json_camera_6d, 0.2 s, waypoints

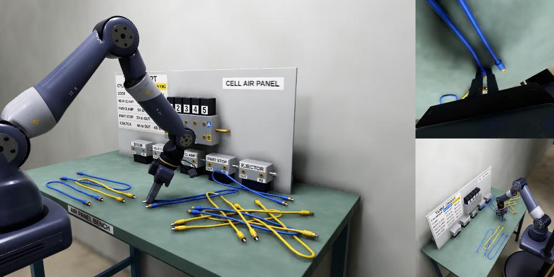R -182 191 961, -46 89 9, 17 19 -97, 12. Base. Camera 390, -1 -98 -20
{"arm": {"position": [-0.182, 0.191, 0.961], "rotation": [0.874, 0.425, 0.237, 0.169, 0.191, -0.967], "gripper": 0.012}, "base": [0.000, 0.000, 0.000]}

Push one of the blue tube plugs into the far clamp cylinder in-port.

{"arm": {"position": [-0.182, 0.192, 0.961], "rotation": [0.881, 0.417, 0.223, 0.157, 0.187, -0.970], "gripper": 0.000}, "base": [0.000, 0.000, -0.001]}
